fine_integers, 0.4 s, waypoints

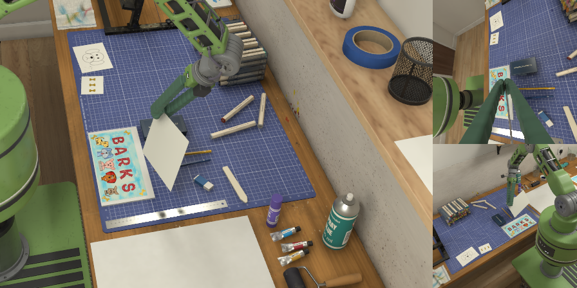R 113 -505 181, 39 38 -84, 7 -92 -39, 0. Camera -1093 -233 1306, 66 -24 -71, -27 -96 8
11288,-50539,18098,-26752,175,-5682,0

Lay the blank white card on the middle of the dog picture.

15160,-46911,14854,-22826,2994,-6860,0
